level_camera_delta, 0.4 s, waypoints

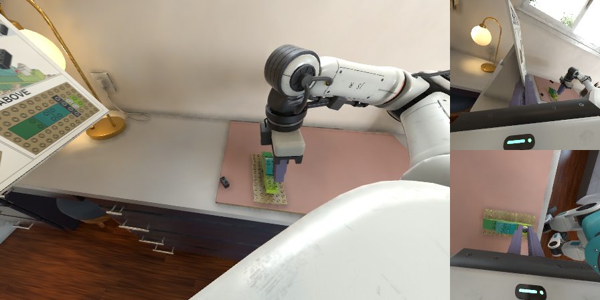R 142 334 241, 17 98 -2, -10 0 -100, 14. L -408 56 -34, 29 22 93, 85 -50 -15, 3. Base. Camera 441, 0 71 70, 100 0 0

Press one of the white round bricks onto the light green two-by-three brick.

R501519501500498500486 L500498500501501500497
